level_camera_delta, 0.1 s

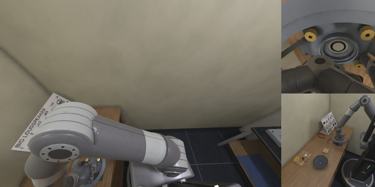R -313 792 53, 11 92 38, -99 6 14, 20, tips 0 30 122, 30 -53 61, 0 73 182, -30 -55 58. Base. Camera 864, 0 75 66, 100 0 0

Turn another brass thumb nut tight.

R509501513500500500499t500500502i500501500m500500500r500501500 B500500500
